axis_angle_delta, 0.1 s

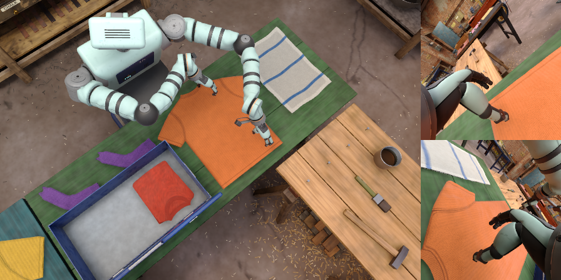R 347 223 111, 0 -1 -100, 89 46 0, 66, tips 12 0 104, 18 78 105, 3 78 105. L 685 264 114, 0 0 -100, -99 -13 0, 66, tips 13 0 104, 18 -79 105, 4 -78 105. Base. Camera 888 -210 1470, -23 20 -95, 61 79 2

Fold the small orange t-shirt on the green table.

right position: 0.0 -0.1 0.0; rotation: -0.92 -0.39 0.04 0.1; gripper: 6.6; thumb: 0.0 0.0 0.0; index: 0.0 0.0 0.0; middle: 0.0 0.0 0.0
left position: 0.0 -0.1 0.0; rotation: -0.93 -0.37 0.05 0.1; gripper: 6.5; thumb: 0.0 0.0 0.1; index: 0.0 0.0 0.0; middle: 0.0 -0.1 0.0
base: -0.3 1.6 -1.0
